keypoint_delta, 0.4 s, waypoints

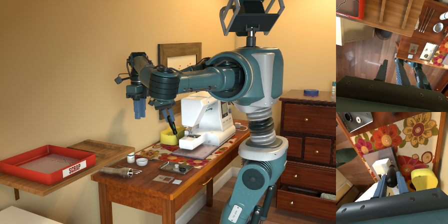R 6 433 1812, 32 95 2, -80 26 54, 25. L -112 287 1286, 0 100 1, 48 -1 88, 24. Base. Camera 1382, 0 21 98, 100 2 0

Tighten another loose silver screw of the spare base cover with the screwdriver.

R500503501472509507529490495 L500500501502499503498499495 B499500500
